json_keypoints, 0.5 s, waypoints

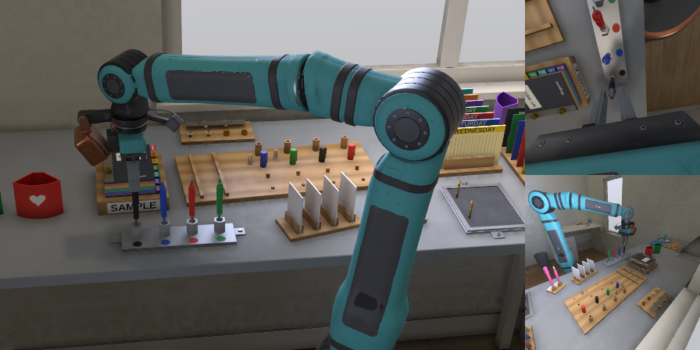R 197 446 137, 0 -1 -100, -93 -37 0, 20. Camera -1189 -23 1047, 84 13 -52, 17 -98 3
{"arm": {"points": [196.9, 446.9, 257.2, 215.6, 453.0, 137.1, 178.2, 438.3, 137.3]}}

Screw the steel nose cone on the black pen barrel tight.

{"arm": {"points": [197.4, 446.6, 257.1, 196.4, 465.4, 136.8, 197.9, 425.2, 137.3]}}
